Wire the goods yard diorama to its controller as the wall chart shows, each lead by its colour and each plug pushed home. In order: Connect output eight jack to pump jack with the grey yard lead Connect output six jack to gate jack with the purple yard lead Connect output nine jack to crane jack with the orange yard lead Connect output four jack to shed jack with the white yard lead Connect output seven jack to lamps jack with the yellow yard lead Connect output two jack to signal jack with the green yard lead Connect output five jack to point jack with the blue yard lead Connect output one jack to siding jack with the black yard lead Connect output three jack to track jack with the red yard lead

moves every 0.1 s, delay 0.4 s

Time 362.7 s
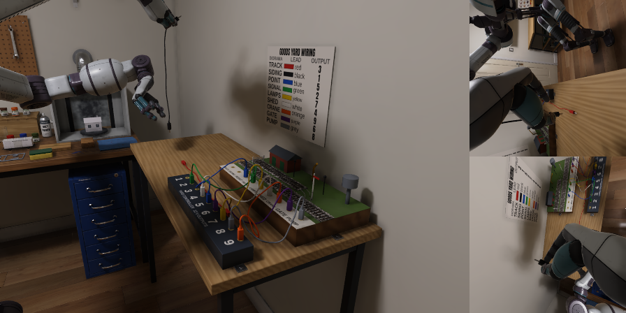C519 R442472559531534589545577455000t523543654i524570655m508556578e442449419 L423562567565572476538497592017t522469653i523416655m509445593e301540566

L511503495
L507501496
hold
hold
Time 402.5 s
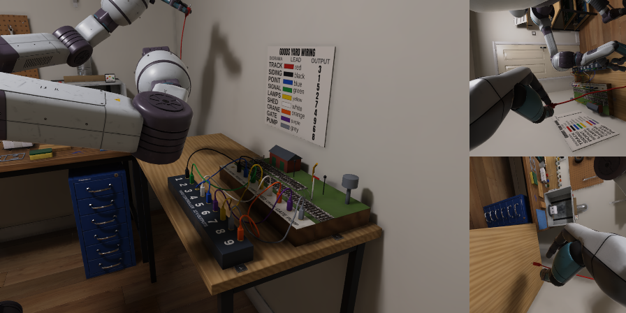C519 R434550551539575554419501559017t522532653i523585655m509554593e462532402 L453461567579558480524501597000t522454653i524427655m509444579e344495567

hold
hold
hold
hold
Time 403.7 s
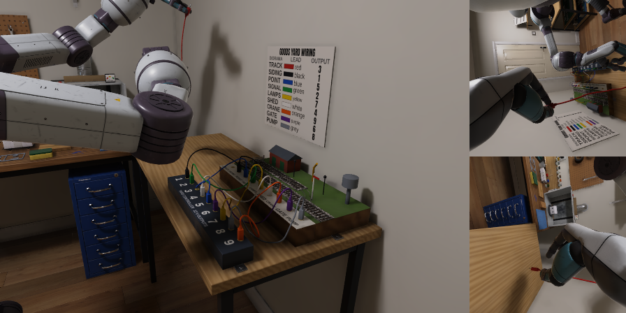C519 R434550551539575554419501559017t522532653i523585655m509554593e462532402 L453461567579558480524501597000t522454653i524427655m509444579e344495567

hold
hold
hold
hold
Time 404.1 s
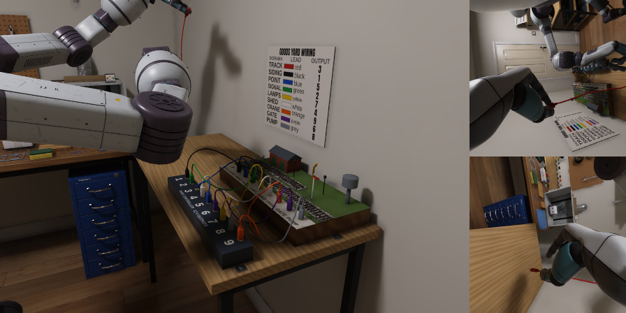C519 R434550551539575554419501559017t522532653i523585655m509554593e462532402 L453461567579558480524501597000t523454653i524427655m509444579e344495567

hold
hold
Lt502486495
hold
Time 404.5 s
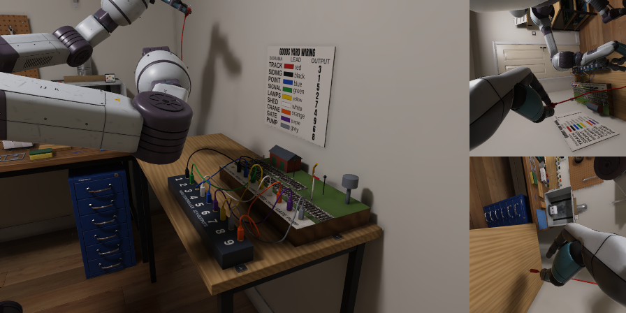C519 R434550551539575554419501559017t522532653i523585655m509554593e462532402 L453461567579558480524501597000t523454653i524427655m509444579e344495567

hold
hold
hold
hold
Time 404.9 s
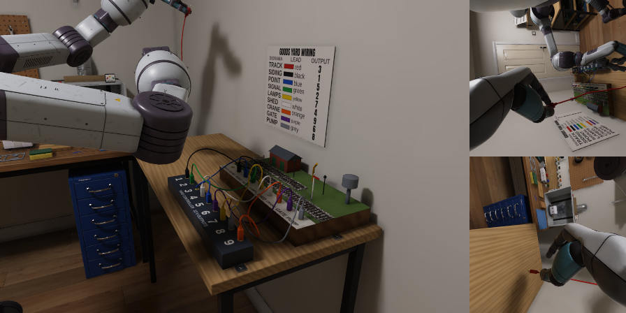C519 R434550551539575554419501559017t522532653i523585655m509554593e462532402 L453461567579558480524501597000t523454653i524427655m509444579e344495567

hold
hold
hold
hold
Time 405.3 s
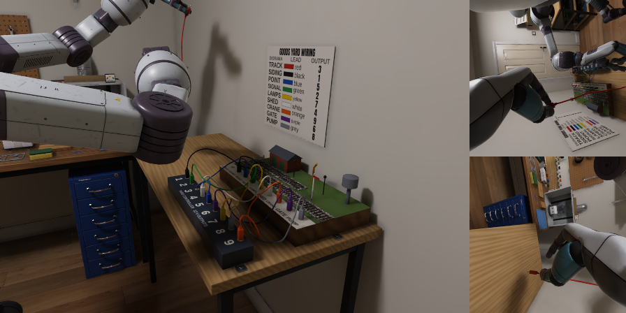C519 R434550551539575554419501559017t522532653i523585655m509554593e462532402 L453461567579558480524501597000t523454653i524427655m509444579e344495567

Lt501486495
hold
hold
hold
hold
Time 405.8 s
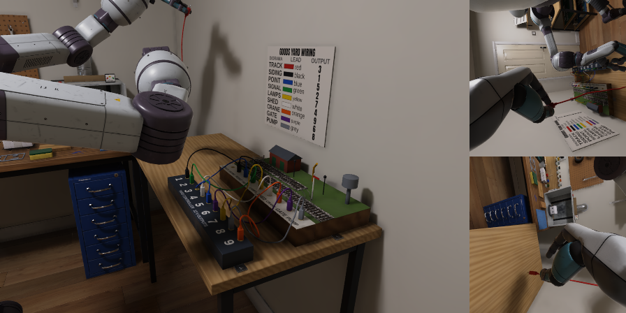C519 R434550551539575554419501559017t522532653i523585655m509554593e462532402 L453461567579558480524501597000t523454653i524427655m509444579e344495567

hold
hold
hold
hold
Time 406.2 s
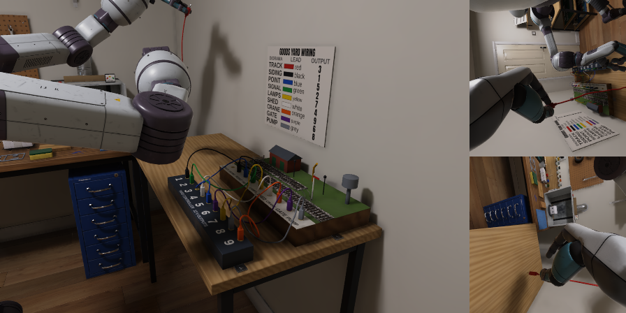C519 R434550551539575554419501559017t522532653i523585655m509554593e462532402 L453461567579558480524501597000t522454653i524427655m509444579e344495567

hold
R507511505501493500500
R513522510502487499500
R518530513502484499500
R518531514502483498500
R517529515502484498500
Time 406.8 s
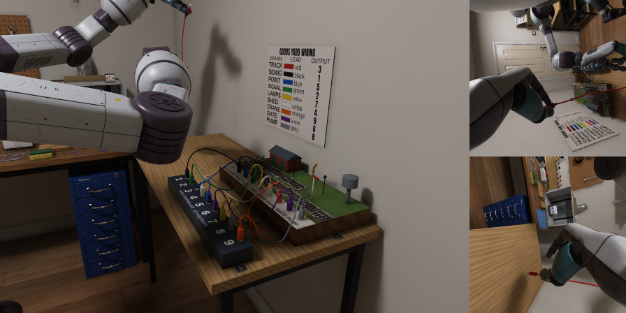C519 R435551552537574556417500555017t522532653i523585655m509554593e462533403 L453461567579558480524501597000t522454653i524427655m509444579e344495567

R515524516502486498500
R511516517502492499500
R508509517 L500500500
R506504515500500499500e496491514
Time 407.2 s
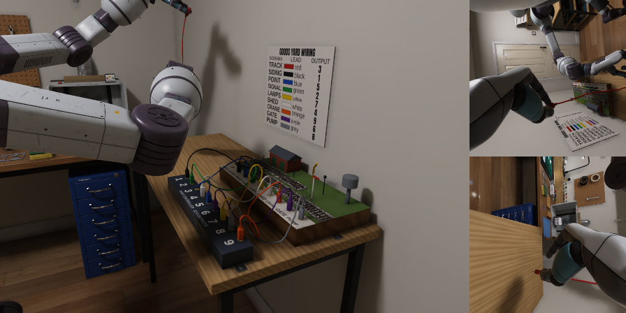C519 R442564558524572565406501534017t522532653i523585655m509554593e457541407 L453461567579558480524501597000t522454653i524427655m509444579e344495567

R504502512e499487511
R502501506
R501500502
hold
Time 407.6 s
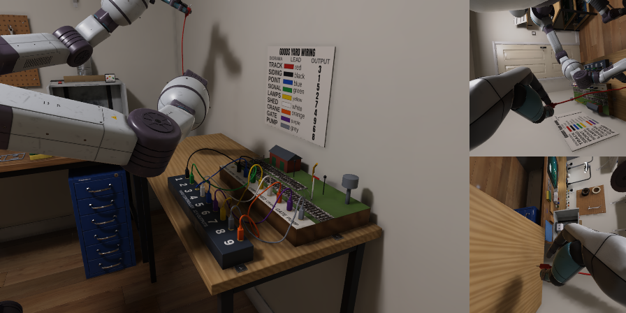C519 R445569565520571568404501527017t522532653i523585655m509554593e453542414 L453461567579558480524501597000t522454653i524427655m509444579e344495567

hold
hold
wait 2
R502500501t500501500i500499500e501495501
R504500503t500504500i500496500e502492502
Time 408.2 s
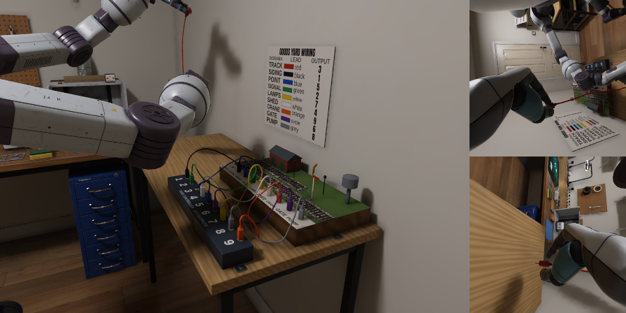C519 R446569567520571568404502527017t522532653i523585655m509554593e453540416 L453461567579558480524501597000t522454653i524427655m509444579e344495567

R503499502
Ri500496500
Rt499503500i500496500
Ri500496500
Rt500502500i501496500
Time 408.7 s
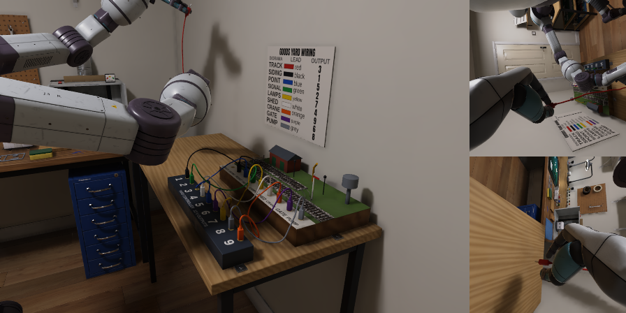C519 R447569568521571568404502527013t522535653i523582655m509554593e453538416 L453461567579558480524501597000t522454653i524427655m509444579e344496567

Rt500503500i500496500
Ri500496500
Rt500503500i500496500
Rt500503500i501496500
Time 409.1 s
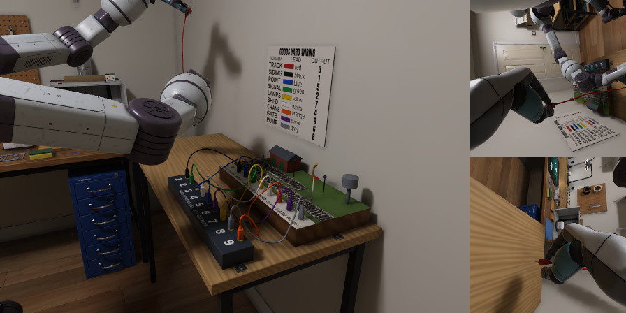C519 R447569568521570568404502527008t521537653i523577655m509554593e453538416 L453461567579558480524501597000t522454653i524427655m509444579e344496567

Ri501496500
Rt500503500i501496500
Rt500502500i500497499
Rt501510497i501490496m500500497
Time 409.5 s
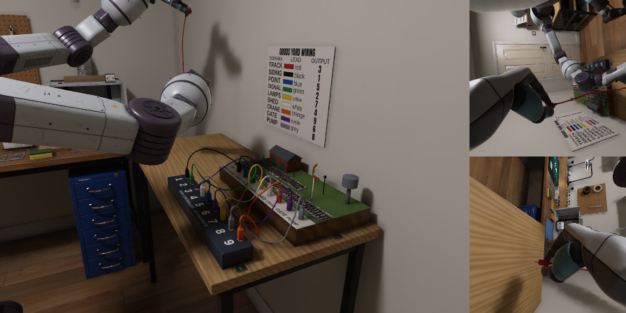C519 R447569568520571568404502527002t521541653i524573655m509554593e453538416 L453461567579558480524501597000t522454653i524427655m509444579e344496567

Rt502518494i503482493m500499496
Rt502521493i503480492
Rm500500496
Ri504480492m500500496
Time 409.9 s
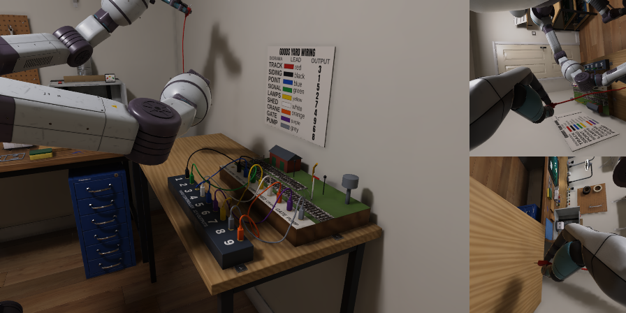C519 R447569568520571568404502527000t521542653i524570655m509554592e453538416 L453461567579558480524501597000t522454653i524427655m509444579e344496567

Rt503520493m500500496
Rm500500496
hold
Rm500500496
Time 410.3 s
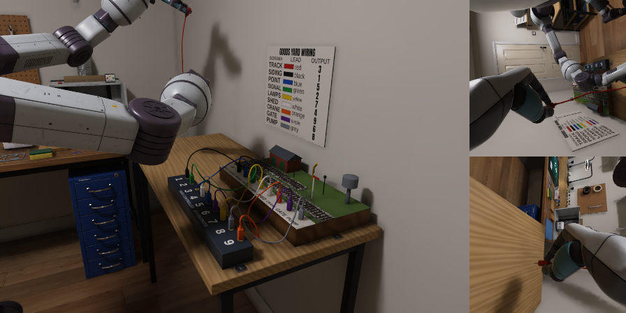C519 R447569568520571568404502527000t521543652i524570654m509554587e453538416 L453461567579558480524501597000t522454653i524427655m509444579e344496567

R499498499 L499501502t501484495i502518494
R496490492499501501500t504519493m500501497 L494510509500501500500t502480493i504522492
R493479485497502501500 L488521517500502501500t502479492i504523491e487506504
R490470478496502501500 L483530524
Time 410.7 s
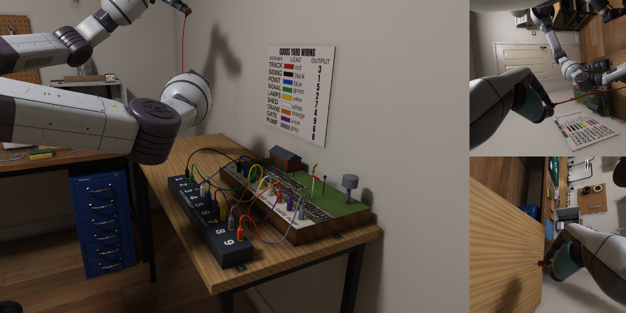C519 R447569568520571568404502527000t521544652i526570654m509554583e453538416 L453461567579558480524501597000t522454653i524427655m509444579e344496567

R486465475496502502500m500501499 L480534528501501501500
R486464472496503503500e516478479 L479538530501502502500
R486462472496503503500e515475480 L480537529501502502500t504478492
R488462473496503502500e513475483 L481538529500502502500
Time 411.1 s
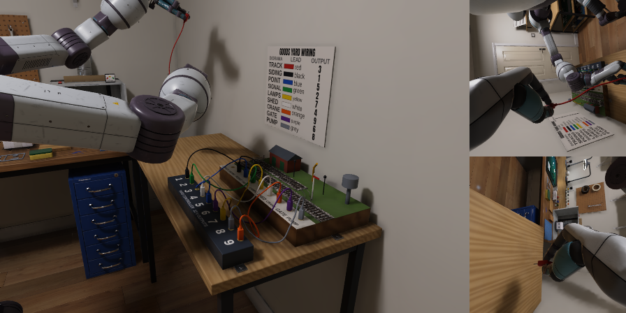C519 R444561562521573565404502529000t521544652i526570655m509555580e457534411 L449469574578559479525501597000t521453653i525428655m509444579e339498568

R488461475496503502500e511475486 L481540527500502502500
R489458478495502503500e509472489 L482543524501502502500
R490456482495502503500t505519494 L485545520501502502500
R493454488495503502500 L488549513501502503500e486515501
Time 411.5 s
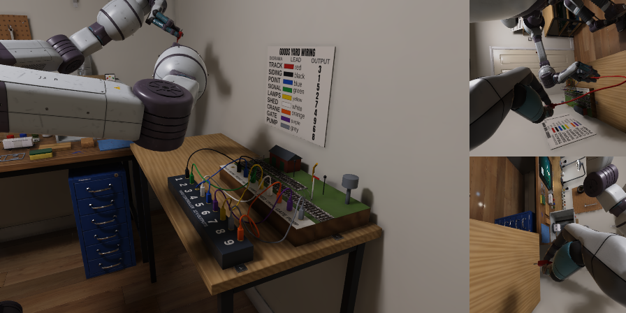C519 R439545550522577560406501534000t521544652i526570655m509556579e464524403 L440485586576560477528501596000t521453653i524428655m509444579e332504570

R497452494496503502500 L493551505501502503500e484516500
R499450501496503503500 L499551495501502502500e485518500
R502453508495503503500 L503550487501502502500e487519500
R506454516495503502500 L508547480500502502500
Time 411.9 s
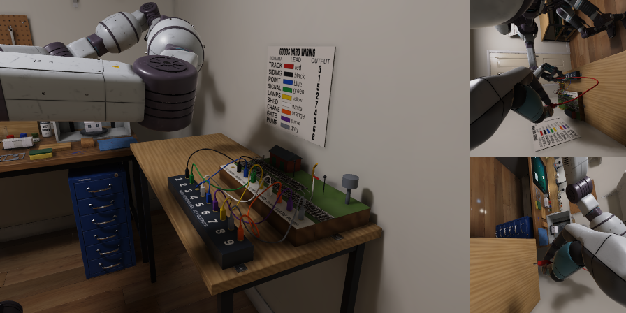C519 R435527541522581554407500538000t522544652i527570654m509556579e467512399 L433505594574563475531501595000t521453653i524428655m509444579e326511571

R508456521496503502500 L510544476500502502500
R509457523496503502500e481466531 L512542473
R510459524496503502500e479458527 L512540471501502501500
R509461523497503501500t506520493e477450523 L512538472500502502500e498509499
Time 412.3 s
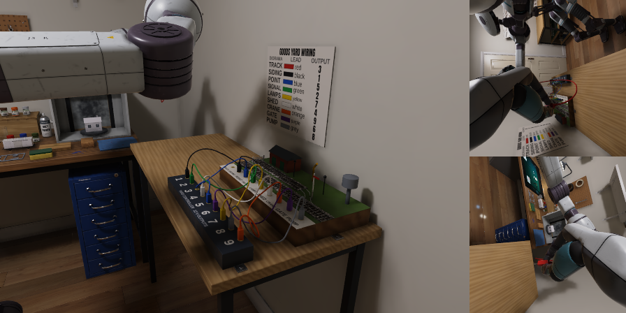C519 R436507544522585548409500542000t522544652i527570655m509556579e464497407 L434526589572565474533501594000t521453653i524428655m509444579e320519571

R508466521497503501500e476452520 L511536475500502502500e502513498
R507469518498503500500e476457517 L509526480e501514497
R506478514499502500500e479469514 L507522483500501500500t504484494i503517494e501512497
R504487508 L504512491t501494498i501506498
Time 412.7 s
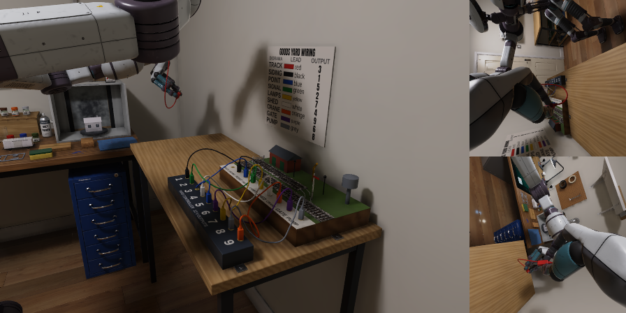C519 R439490554520589541411499545000t522544652i527570655m509556579e455480419 L439544578569567473536501593000t521454653i524428655m509444579e318526570

R502495502500501500500 L502504497t500501500i500499500
hold
Lt500501500
Li500500499
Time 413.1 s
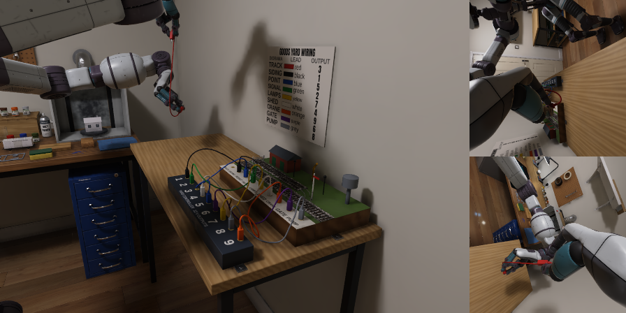C519 R442480560520590538412500548000t523544653i527570655m509556579e446467425 L443553571569567472537501593000t522454653i524428655m509444579e319530569

Lt500502500i500498500
Lt500508500i499493500m500501503
Lt500513500i499489500m500502505
Lt500511500m500501509
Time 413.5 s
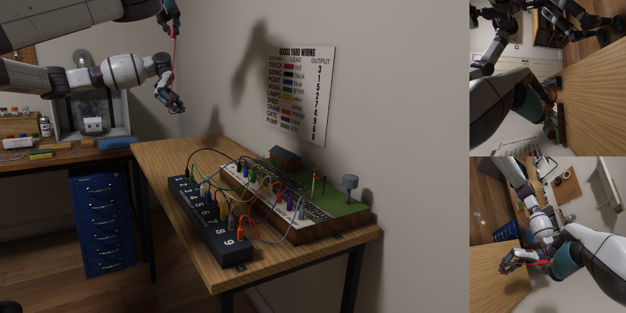C519 R442480559521590538412500548000t523544653i527570655m509556579e446467425 L443553571568567472537501593001t521456653i524426655m509444579e319530569

Lt500506500i499496500m500499506
Lm500499508
L499499500500500501500m500500503
L493498503501500502500m500500503
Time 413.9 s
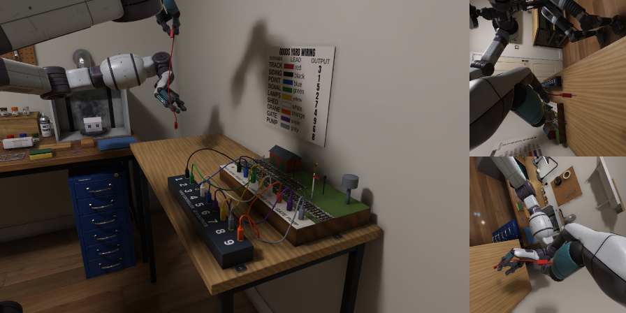C519 R442480560521590538412500548000t523544653i527570655m509556579e446467425 L443553571568567472537501593016t521467653i523416655m509446584e319530569

L486497505501499503500m500500502
L480496507501498504500
R499499500 L476496508502497505500
L476497508502497505500m500500501
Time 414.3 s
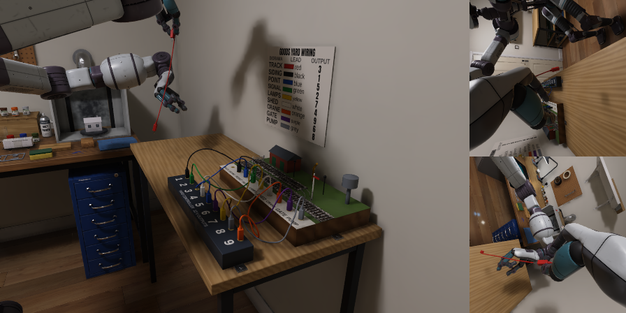C519 R442480560521590538412500548000t523544653i527570655m509556579e446467425 L442553571568568472537501593018t521469653i522415655m509445590e318529569

L478499506502498504500
L487500503501499503500
hold
hold
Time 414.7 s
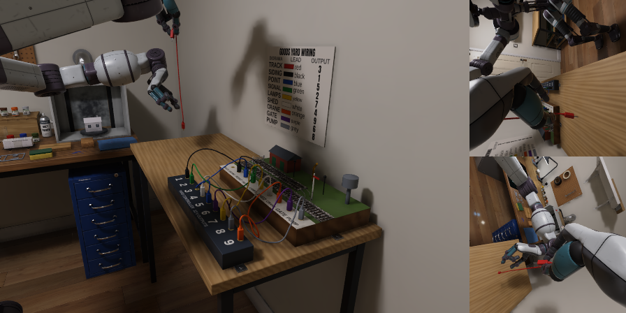C519 R442480560521590538412500548000t523544653i527570655m509556579e446467425 L432552575564573477533501594018t521469653i522415655m509445592e310526570

L501500500
hold
hold
hold
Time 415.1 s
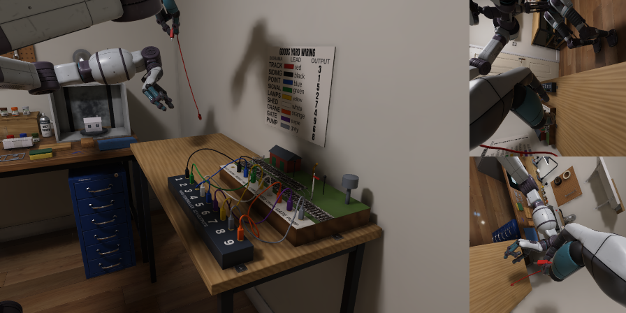C519 R442480559521590538412500548000t523544653i527570655m509556579e446467425 L429552575562575478532501595018t521469653i522415655m509445592e308525570

L499499500
hold
L500500500
hold
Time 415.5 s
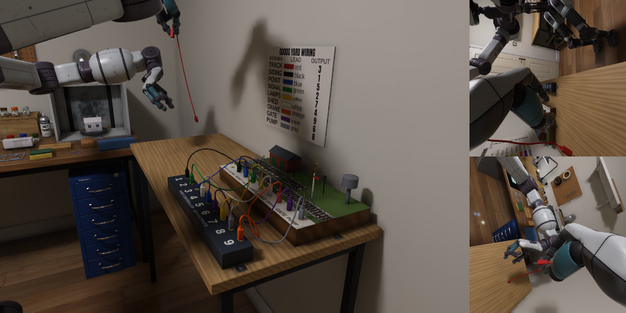C519 R442480560521590538412500548000t523544653i527570655m509556579e446467425 L429552575562575478532501595018t521469653i522415655m509445592e308525570

hold
hold
hold
hold
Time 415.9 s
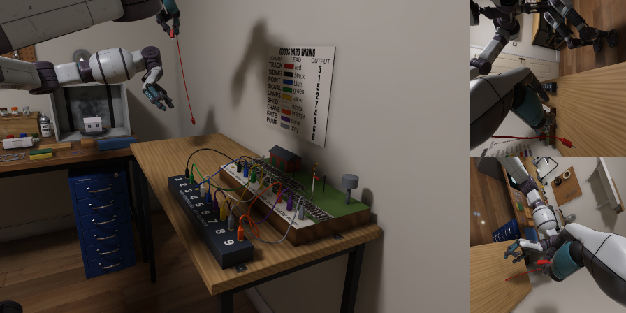C519 R442480560521590538412500548000t523544653i527570655m509556579e446467425 L429552575562575478532501595018t521469653i522415655m509445592e308525570

hold
hold
hold
hold
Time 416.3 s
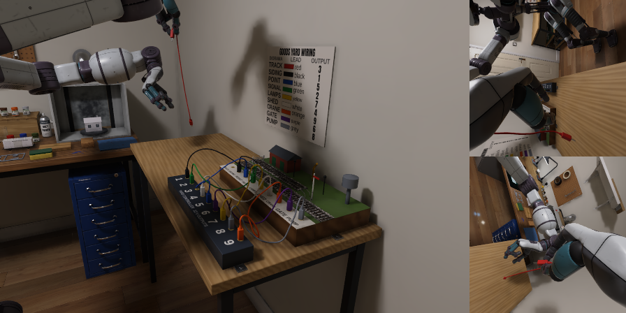C519 R442480560521590538412500548000t523544653i527570655m509556579e446467425 L429552575562575478532501595018t521469653i522415655m509445592e308525570

hold
hold
hold
hold
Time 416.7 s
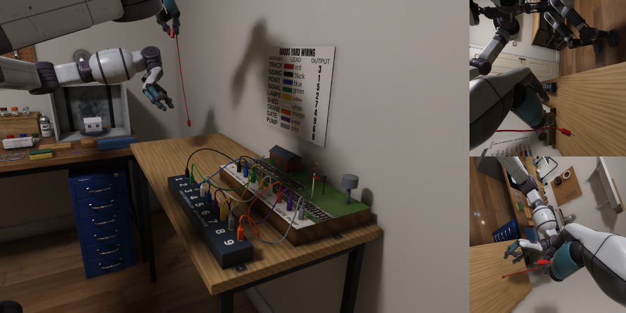C519 R442480560521590538412500548000t523544653i527570655m509556579e446467425 L429552575562575478532501595018t521469653i522415655m509445592e308525570

hold
hold
hold
hold
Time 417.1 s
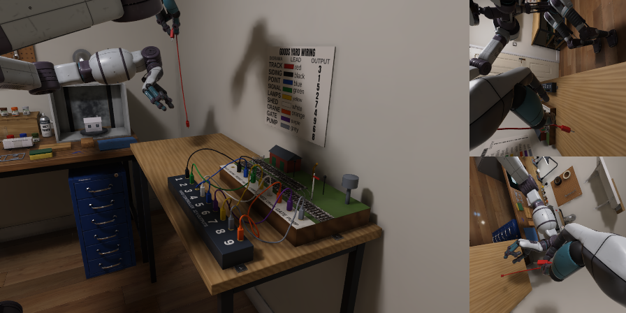C519 R442480560521590538412500548000t523544653i527570655m509556579e446467425 L429552575562575478532501595018t521469653i522415655m509445592e308525570

hold
Rt506520493i501481492
hold
hold
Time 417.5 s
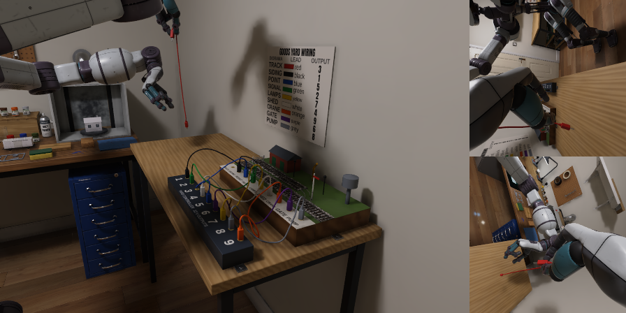C519 R442480560521590538412500548000t523544653i527570655m509556579e446467425 L429552575562575478532501595018t521469653i522415655m509445592e308525570

hold
hold
Rt502520493i503482493
hold
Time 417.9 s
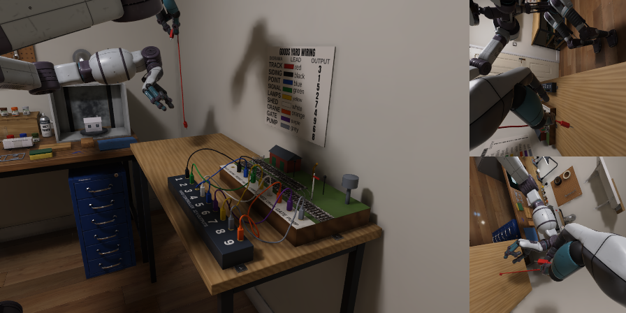C519 R442480560521590538412500548000t526543653i524570654m509556579e446467425 L429552575562575478532501595018t521469653i522415655m509445592e308525570

hold
hold
hold
hold
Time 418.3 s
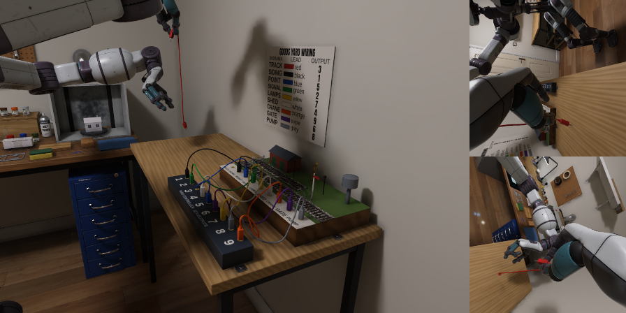C519 R442480560521590538412500548000t525543653i524570654m509556579e446467425 L429552575562575478532501595018t521469653i522415655m509445592e308525570

hold
Rt501520493i503481493
hold
hold
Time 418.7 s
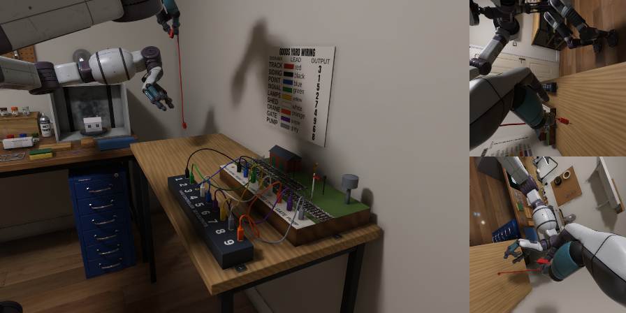C519 R442480560521590538412500548000t525543653i524570654m509556579e446467425 L429552575562575478532501595018t521469653i522415655m509445592e308525570

hold
hold
hold
hold
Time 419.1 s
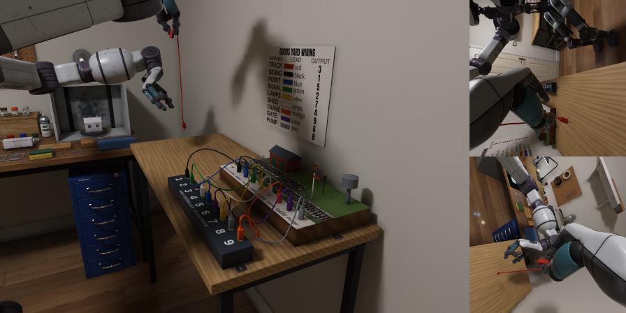C519 R442480560521590538412500548000t524544653i524570655m509556579e446467425 L429552575562575478532501595018t521469653i522415655m509445592e308525570

hold
hold
Rt501519493i504480492
hold
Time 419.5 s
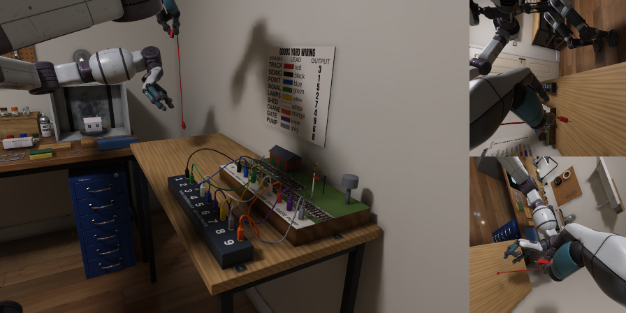C519 R442480560521590538412500548000t524544653i524570655m509556579e446467425 L429552575562575478532501595018t521469653i522415655m509445592e308525570

L502504499503500498500
L507513497510500495500
L510520496515500494500e489498500
L511521495517501493500e489497500
L512521495518501492500
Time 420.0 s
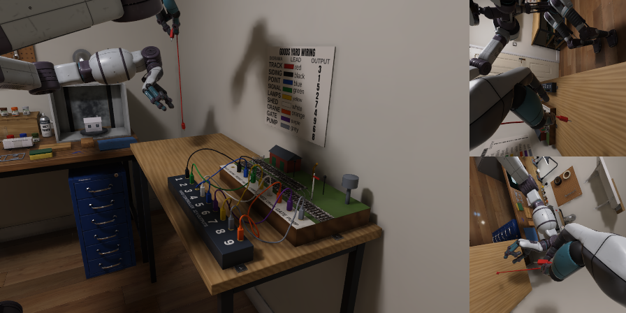C519 R442480560521590538412500548000t523544652i526570655m509556579e446467425 L429552575563575479532499595018t521469653i522415655m509445592e307525570

L514521495518500492500
L515519495515500493500
L516514494511500495500
L517510494506500497500
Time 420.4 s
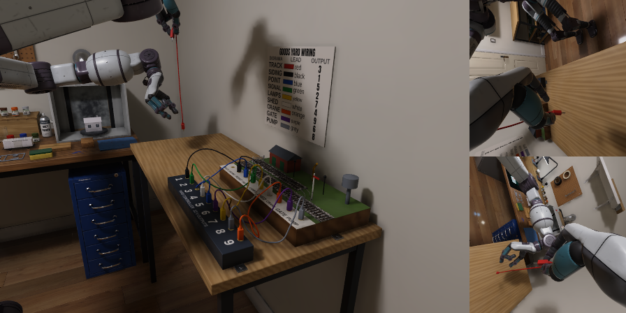C519 R442480559521590538412500548000t523544652i526570655m509556579e446466425 L434561574570571496532473591018t521469653i522415655m509445592e303525570

L516506494
L511503496
L505501498
hold
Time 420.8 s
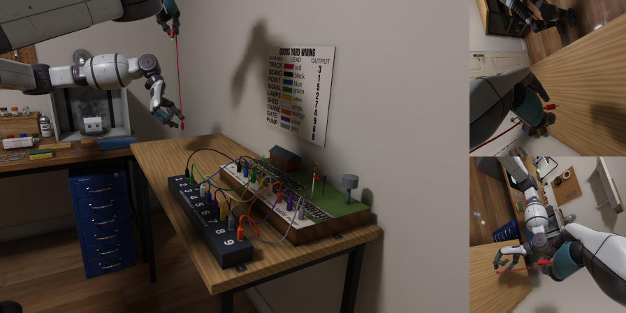C519 R442480560521590538412500548000t523544652i526570655m509556579e446467425 L441567572575566507530456585018t521469653i522415655m509445592e304527569

hold
hold
hold
hold
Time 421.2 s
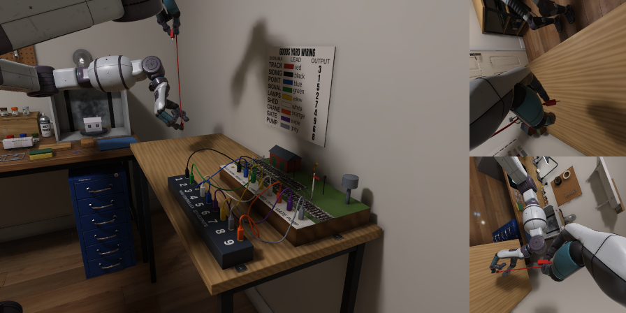C519 R442480560521590538412500548000t523544652i526570655m509556579e446467425 L445568571575565508529456585018t521469653i522415655m509445592e307529569

hold
L500501500
hold
hold
hold
